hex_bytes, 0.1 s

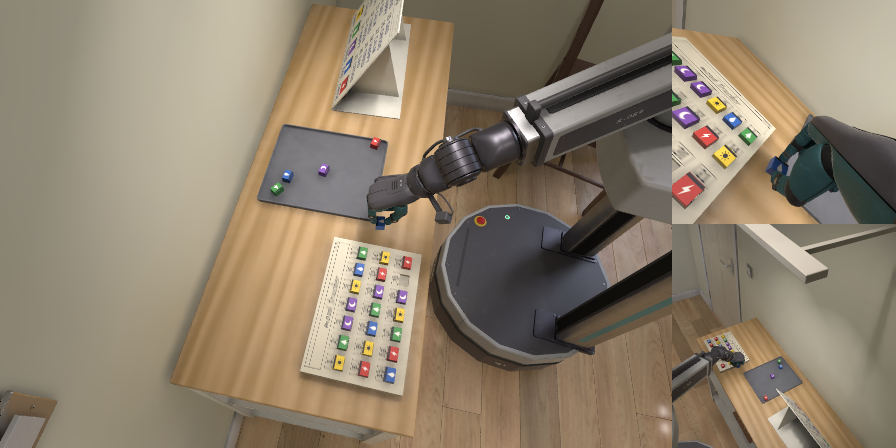R 110 783 450, 0 100 1, -100 0 8, 0, tips 15 35 121, 15 65 122, 7 32 75, -8 28 68, -16 31 58. Base. Camera 855, 1 87 49, 100 -1 0

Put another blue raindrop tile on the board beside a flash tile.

8E77857FC7FB7FD835FFF800800800800800800800800800800800800800800800800800800
